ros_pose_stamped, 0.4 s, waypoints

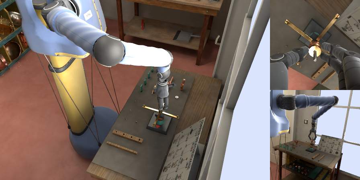R 678 -253 215, 0 -1 -100, 49 -87 1, 31, tips 0 -28 177, 15 26 178, -15 26 178. Base. Camera 887 -1278 1413, -24 65 -72, 95 32 -3
pose: {position: {x: 0.6780, y: -0.2529, z: 0.2152}, orientation: {x: 0.967, y: 0.255, z: 0.000, w: 0.006}}
gripper: {position: 0.0307}
thumb: {thumb_x: 0.0000, thumb_y: -0.0277, thumb_z: 0.1766}
index: {index_x: 0.0152, index_y: 0.0256, index_z: 0.1781}
middle: {middle_x: -0.0152, middle_y: 0.0255, middle_z: 0.1783}
base: {forward: 0.0000, left: 0.0000, turn_left: 0.000}

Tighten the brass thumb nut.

pose: {position: {x: 0.6776, y: -0.2528, z: 0.2147}, orientation: {x: 0.887, y: 0.461, z: 0.001, w: 0.005}}
gripper: {position: 0.0213}
thumb: {thumb_x: 0.0000, thumb_y: -0.0227, thumb_z: 0.1766}
index: {index_x: 0.0152, index_y: 0.0206, index_z: 0.1781}
middle: {middle_x: -0.0152, middle_y: 0.0204, middle_z: 0.1783}
